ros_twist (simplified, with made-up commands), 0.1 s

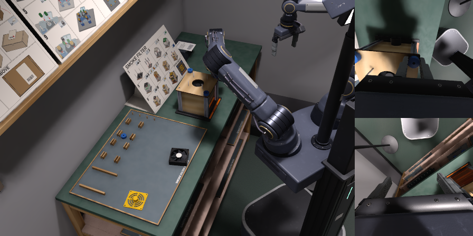R 362 -106 327, 0 0 -100, 0 100 0, 110. L 546 146 174, -1 -1 -100, -82 -58 1, 26. Base. Camera -674 1019 1345, 64 -33 -70, -52 -85 -7

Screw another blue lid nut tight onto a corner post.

right_twist: {linear: {x: 0.001, y: -0.003, z: 0.000}, angular: {x: 0.00, y: 0.00, z: 0.00}}
right_gripper: {position: 0.110}
left_twist: {linear: {x: 0.000, y: 0.000, z: 0.000}, angular: {x: -0.01, y: 0.01, z: -2.01}}
left_gripper: {position: 0.000}
cmd_vel: {linear: {x: 0.000, y: 0.000}, angular: {z: 0.00}}
